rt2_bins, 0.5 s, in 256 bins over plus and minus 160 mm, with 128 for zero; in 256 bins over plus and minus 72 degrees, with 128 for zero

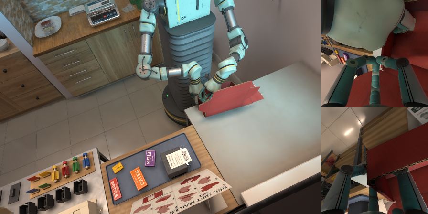R 475 -114 805, 29 1 -96, 82 51 25, 7, tips 0 -11 141, 12 10 143, -8 0 140. L 535 -116 893, 5 -57 -82, -41 73 -54, 1, tips 0 13 143, 7 0 142, -5 1 142. Base. Camera 1108 -426 1802, -57 6 -82, 32 93 -16

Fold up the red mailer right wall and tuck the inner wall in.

0 128 128 128 128 128 128 255 128 128 128 128 127 127 128 128 128 128 128 128 128 128 128 237 128 140 133 142 120 137 113 120 138 128 128 128
